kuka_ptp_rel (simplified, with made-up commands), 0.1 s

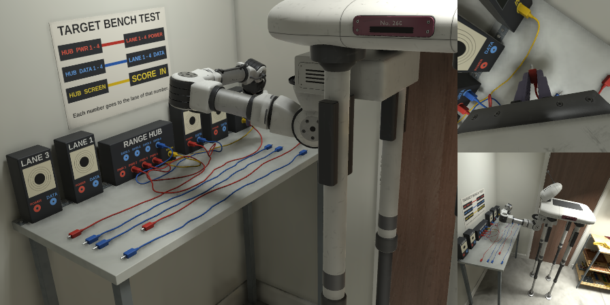R joints -19 100 91 108 -79 -69 -51, 703 -342 932, 33 -30 -90, -68 -74 0, 15. Torso joints 611. Base. Camera -333 999 1450, 61 -71 -35, -77 -63 -7

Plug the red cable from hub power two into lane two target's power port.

PTP_REL {A1 -0.49, A2 0.65, A3 0.36, A4 0.13, A5 0.44, A6 -0.75, A7 -3.62}
GRIP(0.0)
SET_torso({t1 -1.0})
